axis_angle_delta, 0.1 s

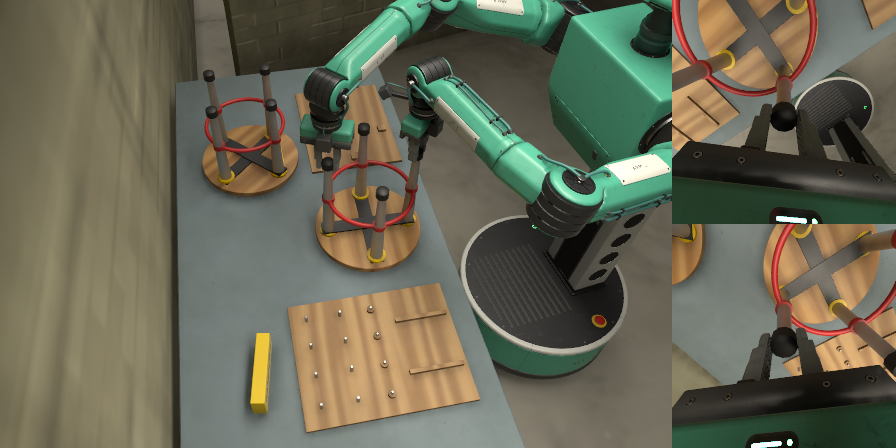R 766 -68 261, 0 0 -100, -87 49 0, 28. L 559 -38 265, 0 0 -100, -80 -60 0, 29. Base. Camera 1021 787 1172, -19 -59 -79, -95 30 0

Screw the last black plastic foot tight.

right position: 0.1 0.0 0.1; rotation: 0.21 -0.10 0.97 0.2; gripper: 0.0
left position: -0.1 0.0 -0.2; rotation: 0.28 0.30 0.91 0.4; gripper: 0.0
base: 0.0 0.0 0.0
